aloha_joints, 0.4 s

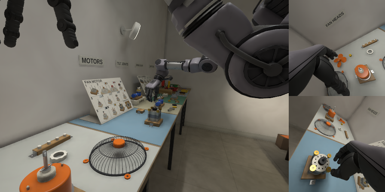R joints 30 44 51 74 -84 -81, 489 -565 154, 0 0 -100, 60 80 0, 24, tips 15 27 125, 22 67 125, 5 66 125, -11 40 66, -27 38 59. L joints 40 -20 98 -20 -101 -3, 603 157 394, 0 0 -100, -100 0 0, 96, tips 15 12 123, 26 -105 124, 5 -106 125, -16 -106 122, -40 -102 103. Torso joints 605. Base. Camera 406 342 360, 15 -97 -20, -99 -16 5
[0.704, -0.350, 1.712, -0.357, -1.762, -0.049, 1.00, 0.015, 0.012, 0.123, 0.026, -0.105, 0.124, 0.005, -0.106, 0.125, -0.016, -0.106, 0.122, -0.040, -0.102, 0.103, 0.525, 0.770, 0.896, 1.287, -1.463, -1.415, 0.25, 0.015, 0.027, 0.125, 0.022, 0.067, 0.125, 0.005, 0.066, 0.125, -0.011, 0.040, 0.066, -0.027, 0.038, 0.059, 0.605, 0.000, 0.000, 0.000]

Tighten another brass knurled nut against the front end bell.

[0.705, -0.350, 1.712, -0.356, -1.762, -0.049, 1.00, 0.015, 0.012, 0.123, 0.026, -0.105, 0.124, 0.005, -0.106, 0.125, -0.016, -0.106, 0.122, -0.040, -0.102, 0.103, 0.595, 0.722, 0.729, 1.228, -1.420, -1.522, 0.25, 0.015, 0.027, 0.125, 0.022, 0.067, 0.125, 0.005, 0.067, 0.125, -0.012, 0.040, 0.065, -0.027, 0.038, 0.059, 0.605, 0.000, 0.000, 0.000]
